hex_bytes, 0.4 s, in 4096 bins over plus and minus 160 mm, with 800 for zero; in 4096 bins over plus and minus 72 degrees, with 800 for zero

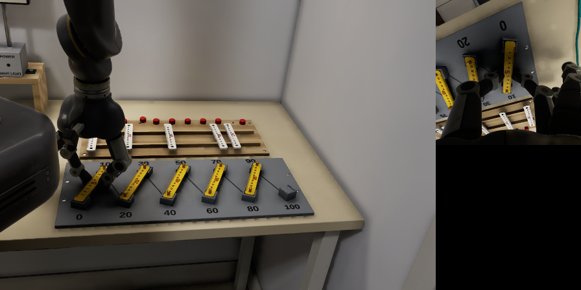R -189 494 690, -2 100 1, -98 -2 20, 14, tips 0 -21 176, 30 111 167, 0 16 178, -30 111 168. Camera 520, 5 50 86, 100 -10 0

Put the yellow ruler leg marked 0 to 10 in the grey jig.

7F87FE79B800800800D488007868118008297DE80089F81880082D7DF
